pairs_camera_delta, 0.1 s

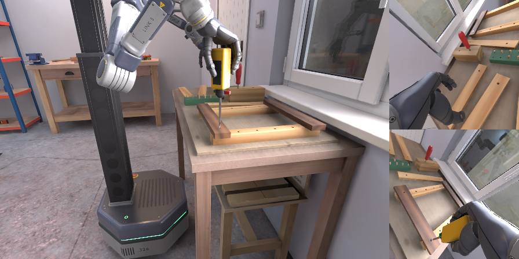R 69 -166 585, 9 92 38, 83 -28 48, 35, tips -2 16 122, 22 63 124, 6 69 125, -13 73 122, -27 65 109. L 78 -396 1270, 2 92 39, -90 -16 42, 60, tips 15 -9 125, 23 -84 126, 6 -84 125, -10 -40 66, -22 -39 59. Base. Camera 1065, -2 -92 -39

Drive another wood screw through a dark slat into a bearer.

R: position x=+0 y=+3 z=+1 rotation rx=+0.2 ry=+0.1 rz=+0.4 grip=-15 thumb thumb_x=+8 thumb_y=+18 thumb_z=-1 index index_x=-1 index_y=-8 index_z=-2 middle middle_x=+0 middle_y=-6 middle_z=-1 ring ring_x=+1 ring_y=-3 ring_z=-1 little little_x=+0 little_y=+0 little_z=+0 | L: position x=+0 y=+0 z=+0 grip=+1 thumb thumb_x=+0 thumb_y=+0 thumb_z=+0 index index_x=+0 index_y=+0 index_z=+0 middle middle_x=+0 middle_y=+0 middle_z=+0 ring ring_x=+0 ring_y=+0 ring_z=+0 little little_x=+0 little_y=+0 little_z=+0 | base forward=+0 left=+0 turn_left=+0.0
